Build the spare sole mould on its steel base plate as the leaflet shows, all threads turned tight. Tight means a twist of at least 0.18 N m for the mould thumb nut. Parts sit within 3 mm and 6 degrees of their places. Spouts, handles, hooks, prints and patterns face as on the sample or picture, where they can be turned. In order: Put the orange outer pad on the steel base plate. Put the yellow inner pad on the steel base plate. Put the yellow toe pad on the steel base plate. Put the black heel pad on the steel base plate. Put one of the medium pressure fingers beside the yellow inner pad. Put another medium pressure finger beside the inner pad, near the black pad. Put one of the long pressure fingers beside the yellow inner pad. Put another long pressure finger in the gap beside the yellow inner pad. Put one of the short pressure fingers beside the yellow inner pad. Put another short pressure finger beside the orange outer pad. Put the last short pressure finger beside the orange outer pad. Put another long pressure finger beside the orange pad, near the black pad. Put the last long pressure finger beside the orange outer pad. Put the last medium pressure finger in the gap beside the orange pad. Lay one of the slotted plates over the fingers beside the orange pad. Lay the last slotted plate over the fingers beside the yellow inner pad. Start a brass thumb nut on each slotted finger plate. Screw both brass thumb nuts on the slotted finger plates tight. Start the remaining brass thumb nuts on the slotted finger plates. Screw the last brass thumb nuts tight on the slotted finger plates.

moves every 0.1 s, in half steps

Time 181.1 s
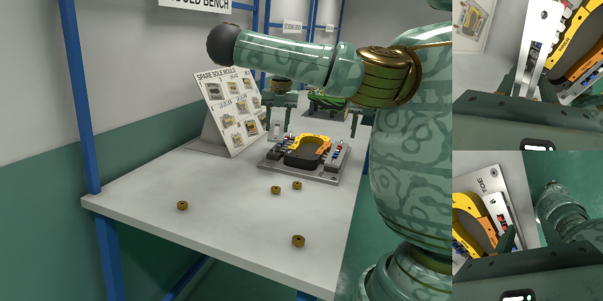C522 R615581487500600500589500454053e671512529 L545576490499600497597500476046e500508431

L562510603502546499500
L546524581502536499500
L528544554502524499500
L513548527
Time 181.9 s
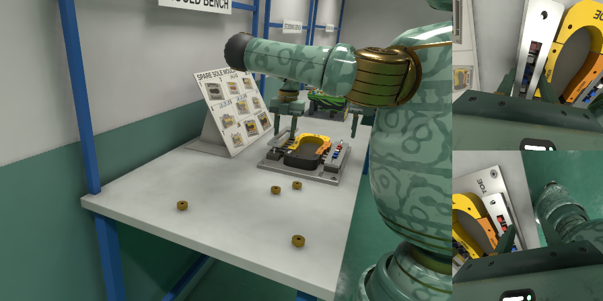C522 R615581487500600500589500454053e671512529 L553587505499600498589499454046e510513451

L500498500
hold
L500500500
L500502500502500499500
L500506500
L501506498
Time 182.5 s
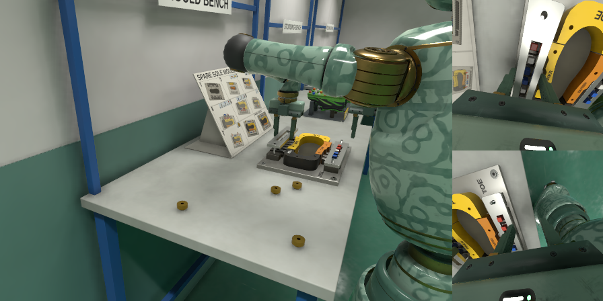C522 R615581487500600500589500454053e671512529 L553588505500600499589499454046e510514451

L501504498
L501504498
hold
L500500500
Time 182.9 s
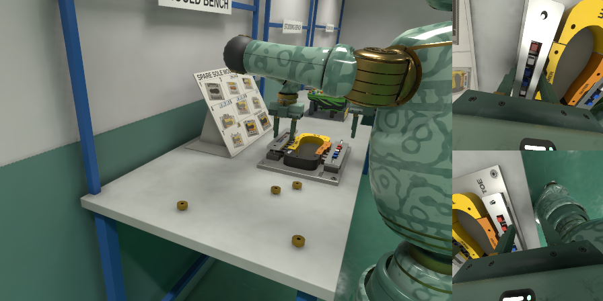C522 R615581487500600500589500454053e671512529 L553589505500600499589499454046e510514451

hold
hold
hold
L501502498
L501508498
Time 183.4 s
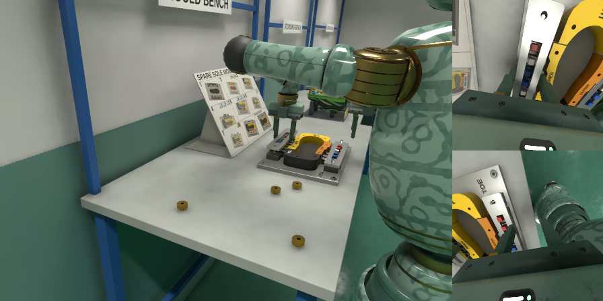C522 R615581487500600500589500454053e671512529 L553590505500600499589499454046e510515451

L501512498
L500512500
L500510500
L501510498
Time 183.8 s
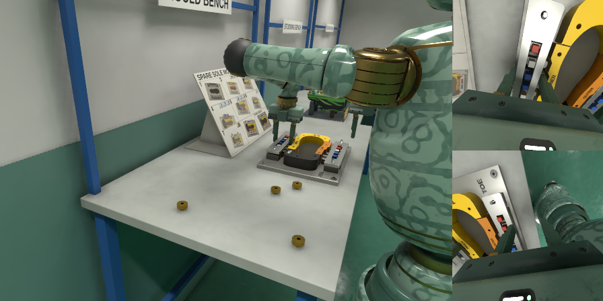C522 R615581487500600500589500454053e671512529 L553593505500600499589499454046e510516451

L501508498
L501504498
L501500498
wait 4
L501498498
hold
